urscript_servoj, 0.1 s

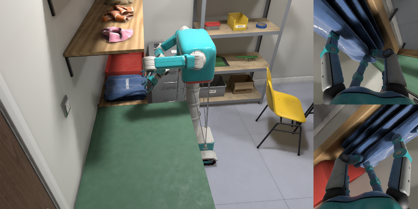R joints 44 32 -68 128 3 -90 74, 423 -71 81, 76 19 -63, 61 15 78, 2, tips 0 -17 121, 76 0 121, 0 -2 123, -76 0 121. L joints 93 27 -112 127 -144 97 -35, 412 130 82, 75 18 -63, -61 -16 -77, 0, tips 0 21 122, 76 0 122, 0 7 121, -76 0 121. Torso joints 476. Base. Camera 336 1699 1112, -1 -80 -61, -100 4 -4
servoj([0.7754, 0.5660, -1.1895, 2.2360, 0.0560, -1.5763, 1.2964]) # right
rq_move(251) # right
set_thumb([0.000, -0.017, 0.121]) # right
set_index([0.076, 0.000, 0.121]) # right
set_middle([0.000, -0.002, 0.123]) # right
set_ring([-0.076, 0.000, 0.121]) # right
servoj([1.6261, 0.4798, -1.9555, 2.2209, -2.5087, 1.6961, -0.6090]) # left
rq_move(254) # left
set_thumb([0.000, 0.021, 0.122]) # left
set_index([0.076, 0.000, 0.122]) # left
set_middle([0.000, 0.007, 0.121]) # left
set_ring([-0.076, 0.000, 0.121]) # left
set_torso([0.476])
set_base([0.000, 0.000, 0.0000])

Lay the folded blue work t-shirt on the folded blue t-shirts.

servoj([0.7758, 0.5662, -1.1896, 2.2349, 0.0578, -1.5747, 1.2958]) # right
rq_move(229) # right
set_thumb([0.000, -0.019, 0.123]) # right
set_index([0.092, 0.000, 0.111]) # right
set_middle([0.000, 0.017, 0.123]) # right
set_ring([-0.091, 0.000, 0.112]) # right
servoj([1.6252, 0.4796, -1.9558, 2.2197, -2.5074, 1.6937, -0.6094]) # left
rq_move(230) # left
set_thumb([0.000, 0.019, 0.122]) # left
set_index([0.089, 0.000, 0.114]) # left
set_middle([0.000, -0.017, 0.124]) # left
set_ring([-0.091, 0.000, 0.112]) # left
set_base([0.000, 0.000, -0.0002])
